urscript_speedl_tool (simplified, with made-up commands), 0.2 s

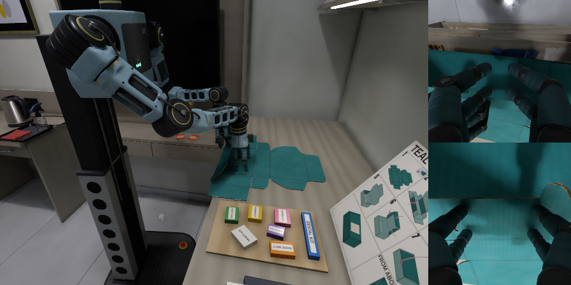R 107 520 819, 13 99 -3, 23 0 97, 79, tips 19 -48 131, 19 48 131, -19 48 131, -19 -48 131. L 38 488 924, 12 96 -24, 24 21 95, 19, tips 19 18 131, 19 -17 131, -19 -18 131, -19 16 131. Base. Camera 1389, -1 46 89, 100 2 0

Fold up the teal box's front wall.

right: speedl(in_tool([-0.002, 0.000, 0.001, 0.00, 0.00, 0.00]), a=5)
right: rq_move(58)
right: set_thumb([0.000, 0.000, 0.000])
right: set_index([0.000, 0.000, 0.000])
right: set_middle([0.000, 0.000, 0.000])
right: set_ring([0.000, 0.000, 0.000])
left: speedl(in_tool([0.107, -0.008, -0.040, -0.02, -0.57, 0.04]), a=5)
left: rq_move(210)
left: set_thumb([0.000, 0.000, 0.000])
left: set_index([0.000, 0.000, 0.000])
left: set_middle([0.000, 0.000, 0.000])
left: set_ring([0.000, 0.000, 0.000])
set_base([0.000, 0.000, 0.00])
